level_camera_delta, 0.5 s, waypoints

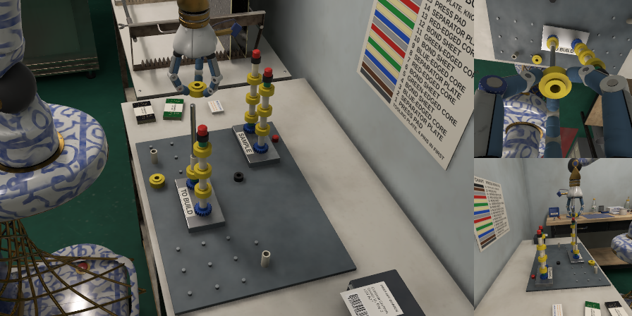R -62 579 867, 1 100 0, -8 0 -100, 32, tips 0 -22 146, 22 13 146, -21 12 146. Base. Camera 913, 3 67 74, 100 -4 0

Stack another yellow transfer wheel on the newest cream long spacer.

R489518497500498501485t500510496i487492494m513493494
